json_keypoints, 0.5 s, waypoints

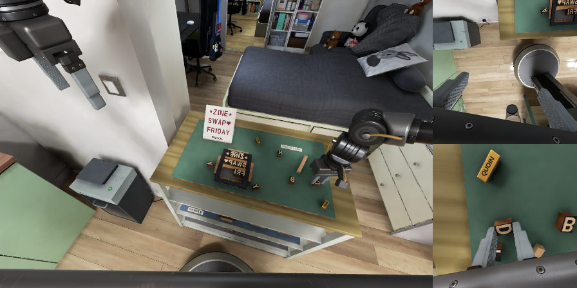R 446 -390 34, 0 0 -100, -2 100 0, 25. L 410 271 449, 0 0 -100, -52 -86 0, 110. Camera 127 1 636, 64 1 -77, 1 -100 0
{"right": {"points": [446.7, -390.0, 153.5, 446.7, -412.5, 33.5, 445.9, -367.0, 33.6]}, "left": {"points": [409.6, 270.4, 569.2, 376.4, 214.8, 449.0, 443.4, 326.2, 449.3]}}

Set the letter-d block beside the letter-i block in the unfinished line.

{"right": {"points": [448.9, -369.5, 190.5, 450.1, -385.9, 70.5, 446.9, -352.6, 70.6]}, "left": {"points": [409.7, 270.2, 569.1, 376.4, 214.7, 449.0, 443.6, 326.0, 449.3]}}
